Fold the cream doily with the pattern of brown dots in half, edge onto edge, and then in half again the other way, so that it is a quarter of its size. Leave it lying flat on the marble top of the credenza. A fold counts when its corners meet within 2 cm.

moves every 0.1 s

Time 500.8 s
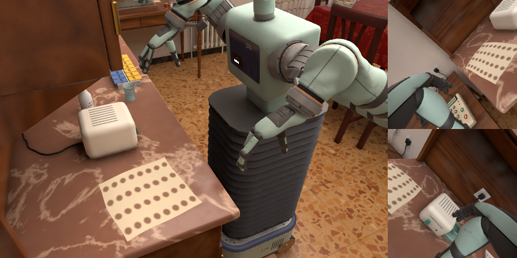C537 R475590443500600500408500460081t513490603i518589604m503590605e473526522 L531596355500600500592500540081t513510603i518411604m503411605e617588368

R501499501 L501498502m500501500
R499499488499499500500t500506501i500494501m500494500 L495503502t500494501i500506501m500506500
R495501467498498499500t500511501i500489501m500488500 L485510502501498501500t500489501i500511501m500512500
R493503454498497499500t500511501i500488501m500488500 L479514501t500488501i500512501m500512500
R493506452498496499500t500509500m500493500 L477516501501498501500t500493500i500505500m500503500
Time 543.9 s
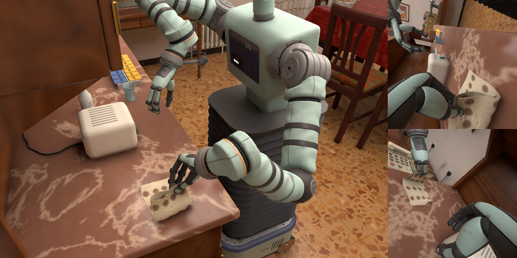C537 R475611424494600492443490419036t513515605i518564605m503564605e458553512 L487628366452586480544503410000t512470606i517458605m504459607e562639376

L490504522485500492500e488498500
L490505521485500493500m500507496e487498502
L491507520484501493500e488497500
L492508519484501492500e488496499
L493509518485500492500e487496500
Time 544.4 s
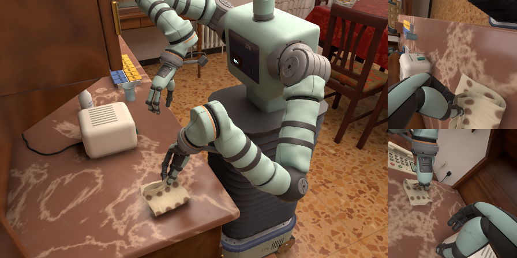C537 R475611424494600492443490419036t513515605i518564605m503564605e458553511 L482632376465582454542470414000t512469606i517458605m503459607e556637376

L493509516485500492500
L494511515484500492500
L495512513485500493500
L497506509491500496500
hold
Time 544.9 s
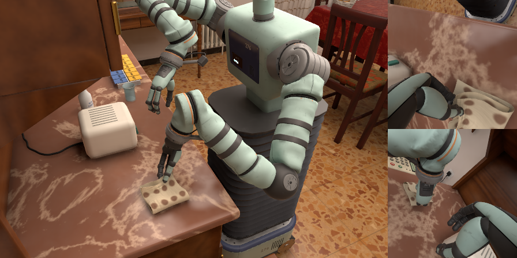C537 R475611424494599492443490419036t513515605i518564605m503564605e458553511 L479638381475571434537443426000t512469606i517458605m503459607e551635375

hold
hold
Lt502488495i500507497m501503497
Lt501501499i502493501m500490500
Lt501517499i501480501m500479500
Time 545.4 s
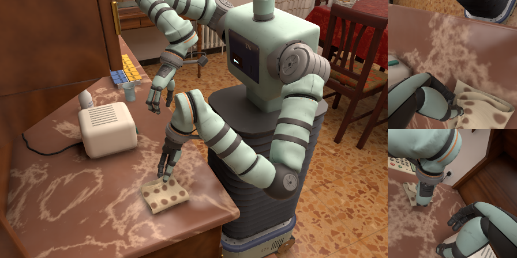C537 R475611424494599492443490419036t513515605i518564605m503564605e458553511 L479638381475571434536443426000t512469605i517456606m503457606e551634375

Lt500523499i501475500m500473499
Li500480499
L501499501i500488499
Lt500504500
hold
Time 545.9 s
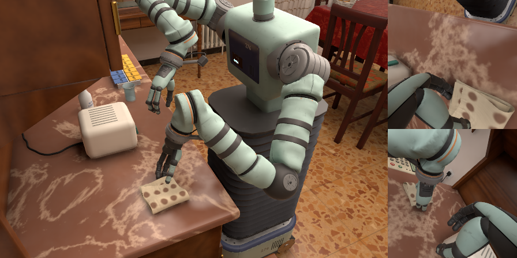C537 R475611424494599492443490419036t513515605i518564605m503564605e458553511 L479638381475571434536444426049t512492604i518430606m503430605e551635375

hold
hold
L500498502502500501500
L499497503506500503500
L499498505509500504500e500511510
L498499507510500505500
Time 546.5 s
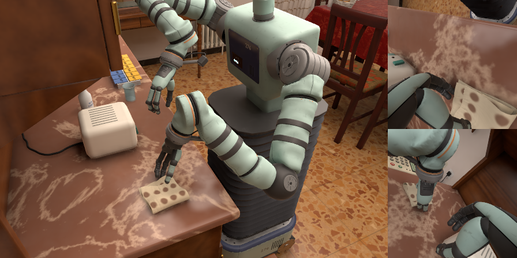C537 R475611424494599492443490419036t513515605i518564605m503564605e458553511 L478638382473575440538451422050t512492604i518429606m503430605e551637377

L497498508509500505500
L497497508508500505500
L498488507508500505500
L500473504509500504500
L507464497509500504500e499482483
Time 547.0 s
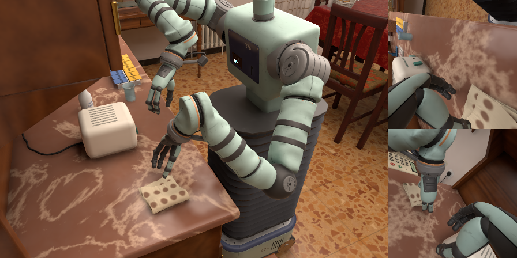C537 R475611424494599492443490419036t513515605i518564605m503564605e458553511 L477633386466582453542469415050t512492604i518429606m503430605e551637378

L517464490508500504500e509483482
L524471485508500504500
L527479481507500504500
L529485478507500503500
L532490477507500503500e529500495
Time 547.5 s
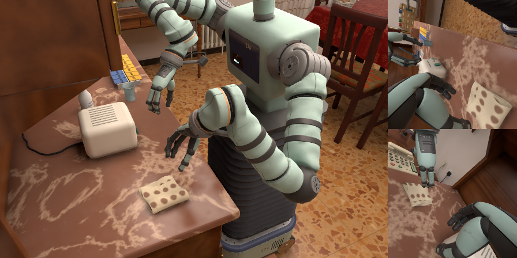C537 R475611424494599492443490419036t513515605i518564605m503564605e458553511 L489620377459585466544485411050t512492604i518429606m503430605e562631369

L526494482505500502500e522503499
L512497491
hold
L500498502499500500500
hold
